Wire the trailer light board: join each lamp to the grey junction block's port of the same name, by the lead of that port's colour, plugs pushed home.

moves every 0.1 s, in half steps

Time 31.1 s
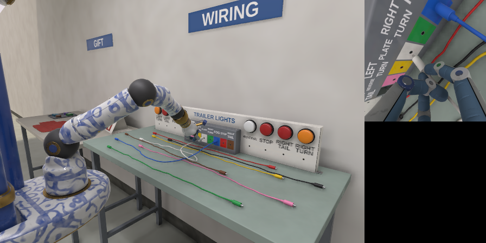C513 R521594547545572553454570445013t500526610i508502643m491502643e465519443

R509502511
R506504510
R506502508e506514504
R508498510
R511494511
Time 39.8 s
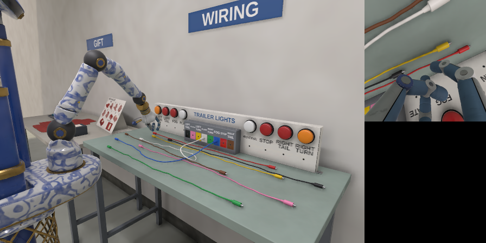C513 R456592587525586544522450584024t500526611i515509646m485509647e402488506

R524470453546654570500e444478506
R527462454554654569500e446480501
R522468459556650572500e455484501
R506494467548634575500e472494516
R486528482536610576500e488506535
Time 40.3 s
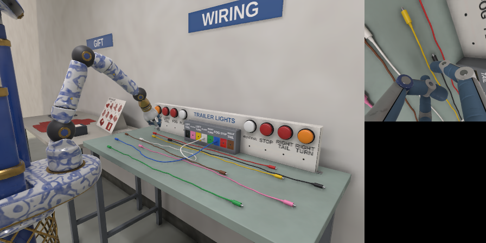C513 R461585576529585544593485468024t500526611i515509646m485509647e390484507

R474546495525590572500e495514552
R473540507520576565500e494518559
R476524516519568557500e488520559
R484508524521562550500e482518555
R490494528521556541500e477516549
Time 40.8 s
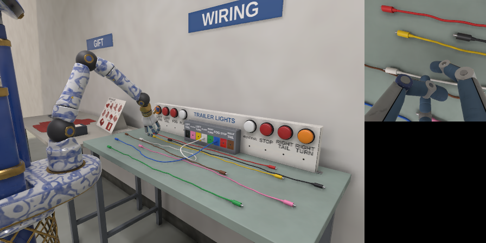C513 R454593578511587548542540418024t500526611i515509646m485509647e388489521

R496482532523550534500e473514544
R498474533522544528500e470514538
R501468534521536524500e471512534
R500466532520528518500e472510527
R501468528519524514500e476508521
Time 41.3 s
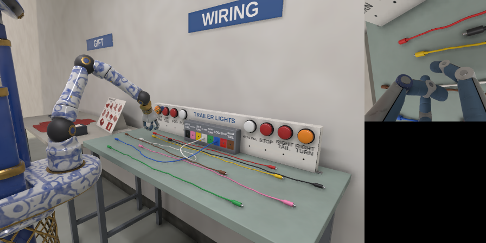C513 R453586587511579560498561421024t500526611i515509646m485509647e380492531

R500472522515518511500e480506515
R501478517512512508500e485506511
R500486511506506504500e490504506
R500494504503502501500e494500502
R500498500
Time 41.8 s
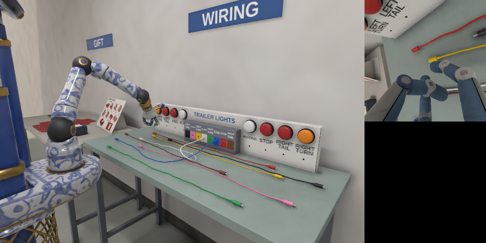C513 R453581591512574566486567427024t500526611i515509646m485509647e377493534

hold
hold
R505510517500502500500
R513522536
R518534555500504500500
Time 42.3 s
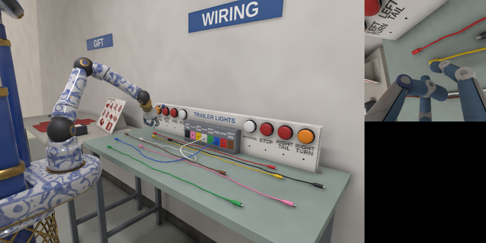C513 R455583595513574566486567427024t500526612i515509646m485509647e378496537

R524542564500504500500
R526546574500506500500e519556557
R527548577e520560554
R523546573e522558547
R523542562502502499500e522554538
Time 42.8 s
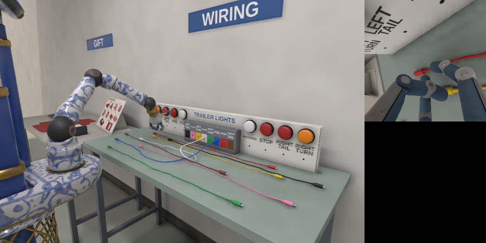C513 R461595613515575564483566427024t500526611i515509646m485509647e383510550

R516538545
R510538529
R505532511
R501524502
R493512494
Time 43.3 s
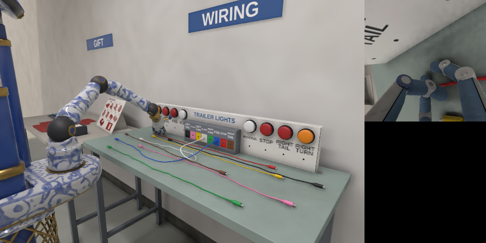C513 R464604620515575565483567427024t500526611i515509646m486508646e387518555

R486504486
R478502479m498503501
R475502476i500503501m496505502
R476502478i500505502m495507503
R481500480i500506502m495507502e485490495
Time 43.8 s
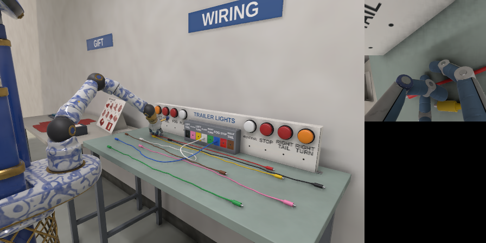C513 R459604615515574565483567428023t500526612i515507646m486508646e384513553

R489490489500496500500m495508503
R497482497500488500500i500507502m495508503
R502478499500478500500i501503501m498505502
R503480497500470500500i501498499m502497499
R500482494498464501500i500495499m504494498
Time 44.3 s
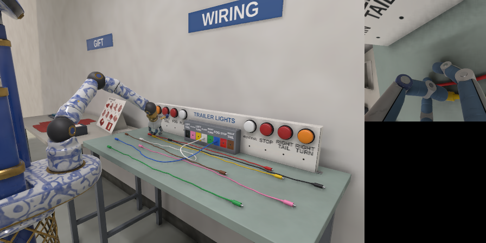C513 R457600613506574567493567426030t500526611i515513648m481515649e386512551

R496486491500464500500i500496499
R495490487500464500500m502496498
R494492485500464500500i500499499
R494494485500464500500e532516500
R494496485500464500500e531520502
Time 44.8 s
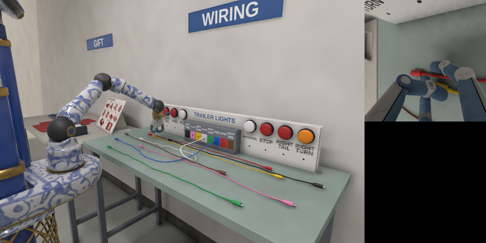C513 R455598610484575565518567428024t500526611i515509647m485508646e395514550

R492498486500464500500
R492498486501466502500
R496498491501478502500
hold
hold
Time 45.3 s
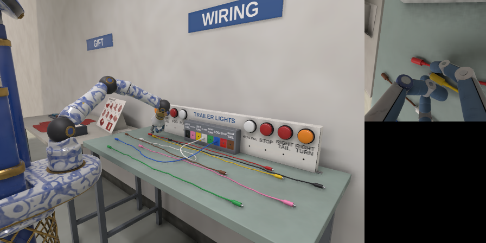C513 R454597608470574560533567433024t500526611i515509646m485508646e401518549

R500498500
hold
hold
R486508514500484500500
R474518526499470498500
R473526528501470497500
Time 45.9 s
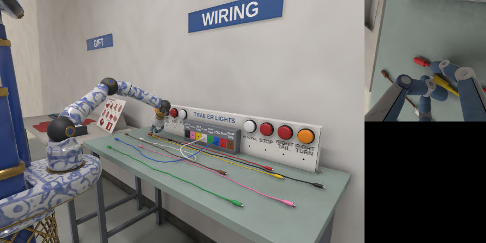C513 R451599610464575556540567437024t500526612i515509646m485508646e402521551

R477528523502478499500
R485528515
R492524508500496500500
R496512502
R498506501m500502501
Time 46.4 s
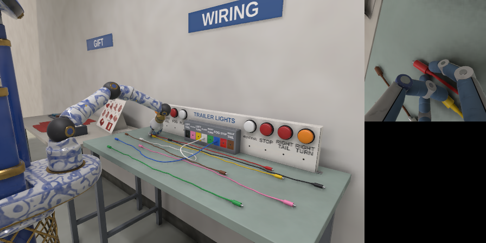C513 R447605613458574552547567442022t500526611i515507646m486506645e404526553

Ri500504502m499505502
Ri501507503m499507503
Ri490499500m510499500
Ri475489484m525489484
Rm523489484
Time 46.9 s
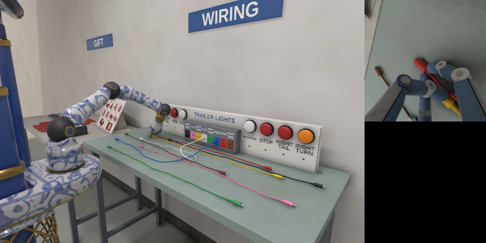C513 R447605614458574552547567442014t500526611i509504645m491504645e404526553

Ri481494486m518493486
Ri483499490m517499490
Ri483500490m517500490
hold
hold
